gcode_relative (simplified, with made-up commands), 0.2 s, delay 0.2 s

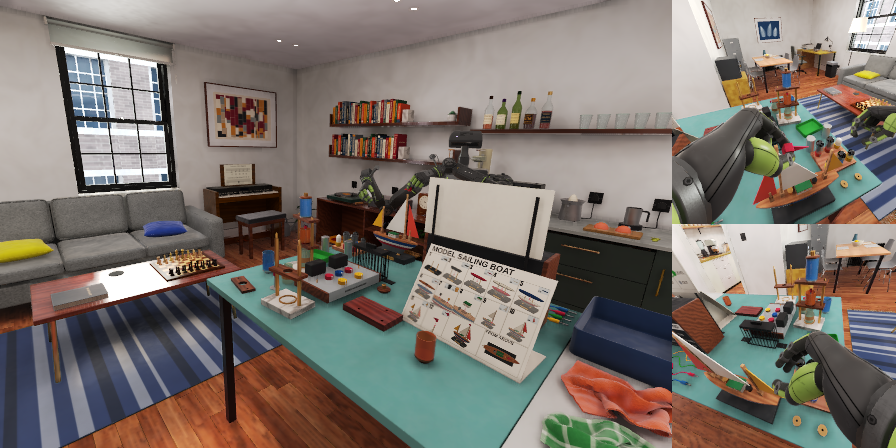R 345 -445 1082, 23 63 -74, 94 -34 0, 18, tips 15 30 124, 23 63 126, 6 63 125, -10 40 66, -22 39 60. L 403 -213 1181, -9 -60 -79, -89 40 -20, 2, tips 16 -36 124, 17 -61 126, 7 -45 62, -10 -43 56, -22 -42 51. Base. Camera 2138 198 1404, -87 -43 -24, -45 89 3

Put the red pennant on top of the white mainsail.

T1 G91 G1 X0.0 Y0.0 Z0.0 A0.0 B0.0 C0.0 S17.7
T2 G91 G1 X2.2 Y-0.6 Z-7.1 A0.4 B-0.2 C0.0 S0.1
